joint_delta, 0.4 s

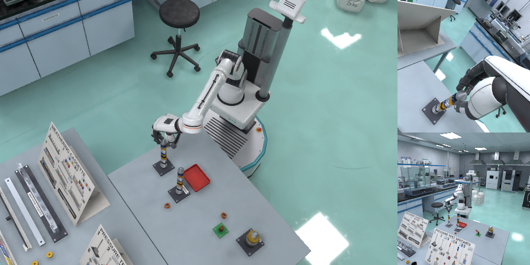R joints -13 28 64 -75 116 60, 688 2 261, 0 -1 -100, 6 -100 0, 24, tips 21 42 177, 35 88 179, 9 87 178, -15 61 80, -31 60 73. Torso joints 374. Base. Camera 1403 614 1805, -47 -28 -84, -61 79 8

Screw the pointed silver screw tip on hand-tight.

R530349710690113373518t500493500i499511499m500511500r501497509l501496507 B500500500
